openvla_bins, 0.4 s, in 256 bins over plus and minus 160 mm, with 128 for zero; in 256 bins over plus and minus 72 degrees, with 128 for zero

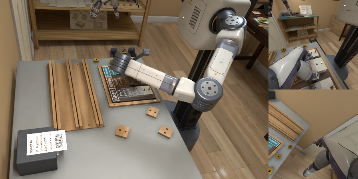R -138 -350 1153, -17 73 67, -94 8 -33, 96, tips 15 -12 123, 21 106 124, 4 106 125, -13 107 122, -28 104 102. L 16 -67 1103, 40 55 73, 27 69 -67, 32, tips 15 -14 124, 15 -79 125, 6 -44 67, -10 -42 59, -22 -40 53. Camera 731, 17 -73 -67

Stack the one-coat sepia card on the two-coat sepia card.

128 128 128 128 128 128 255 128 128 128 128 128 128 128 128 128 128 128 128 128 128 128 125 138 137 129 132 124 47 128 128 128 128 128 128 128 128 128 128 128 128 128 128 128
